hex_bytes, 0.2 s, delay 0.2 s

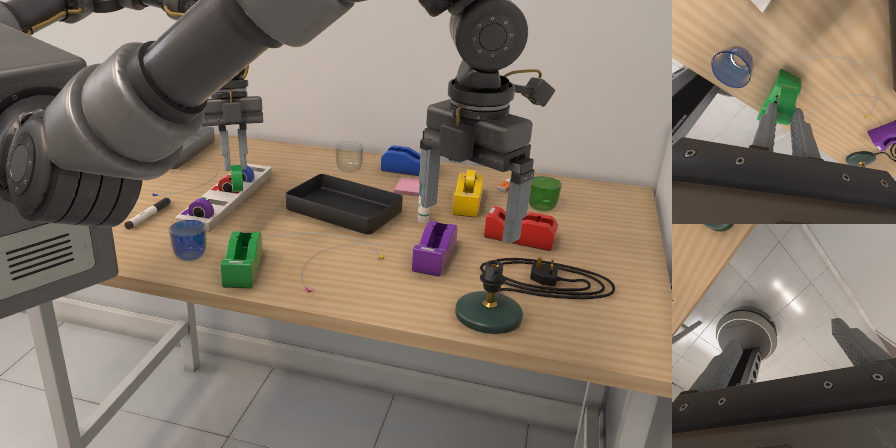R 156 352 729, 0 100 0, 66 0 -75, 110. L -184 487 1214, 6 97 -26, 98 0 20, 18. Base. Camera 659, 0 45 89, 100 -1 0

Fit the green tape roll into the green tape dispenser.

8008008008008008000007A482D82A8358048A3EB4800800800
